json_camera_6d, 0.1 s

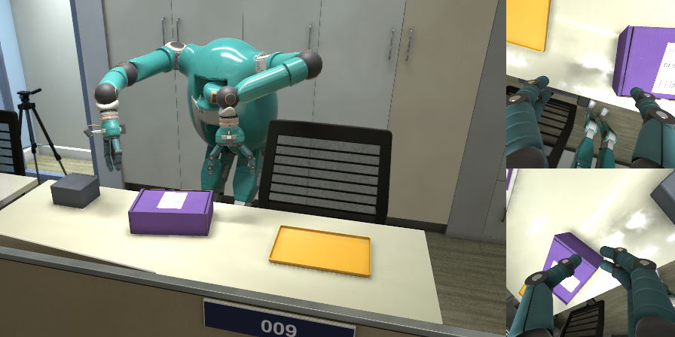R -448 -9 1447, 12 99 6, -52 1 85, 26, tips 0 -22 145, 12 21 146, -12 21 147. L -68 8 1424, 4 96 26, -100 3 4, 120, tips 0 69 145, 12 -68 147, -12 -68 146. Base. Camera 762, 2 -91 -41
{"right": {"position": [-0.448, -0.009, 1.447], "rotation": [-0.845, 0.130, -0.519, -0.522, 0.014, 0.853], "gripper": 0.026, "thumb": [0.000, -0.022, 0.145], "index": [0.012, 0.021, 0.146], "middle": [-0.012, 0.021, 0.147]}, "left": {"position": [-0.068, 0.008, 1.424], "rotation": [-0.025, 0.264, -0.964, -0.999, 0.035, 0.036], "gripper": 0.120, "thumb": [0.000, 0.069, 0.145], "index": [0.012, -0.068, 0.147], "middle": [-0.012, -0.068, 0.146]}, "base": [0.000, 0.000, 0.000]}

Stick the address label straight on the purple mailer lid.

{"right": {"position": [-0.452, -0.008, 1.447], "rotation": [-0.842, 0.125, -0.524, -0.527, 0.013, 0.850], "gripper": 0.026, "thumb": [0.000, -0.022, 0.145], "index": [0.012, 0.022, 0.146], "middle": [-0.012, 0.021, 0.147]}, "left": {"position": [-0.058, 0.007, 1.423], "rotation": [-0.026, 0.268, -0.963, -0.999, 0.038, 0.037], "gripper": 0.120, "thumb": [0.000, 0.068, 0.145], "index": [0.012, -0.068, 0.146], "middle": [-0.012, -0.068, 0.146]}, "base": [0.000, 0.000, 0.000]}
